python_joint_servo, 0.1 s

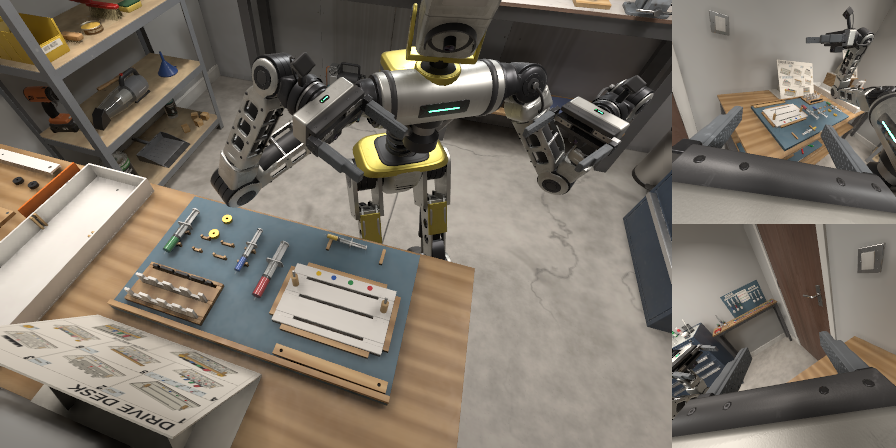R joints 43 61 21 134 -84 80 26, 357 -237 432, 76 61 -22, 60 -79 -13, 95. L joints 24 29 26 144 -74 89 -5, 299 147 326, 34 -92 -17, -94 -34 0, 110. Torso joints 355. Base. Camera 737 -377 771, -60 12 -79, 20 98 -1
right.servo_j([0.758, 1.061, 0.372, 2.335, -1.460, 1.401, 0.450])
right.gripper.move(0.095)
left.servo_j([0.423, 0.499, 0.456, 2.509, -1.292, 1.548, -0.079])
left.gripper.move(0.110)
torso.move(0.355)
base.move(0.000, 0.000, 0.000)

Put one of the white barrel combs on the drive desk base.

right.servo_j([0.608, 1.107, 0.510, 2.333, -1.554, 1.532, 0.539])
right.gripper.move(0.055)
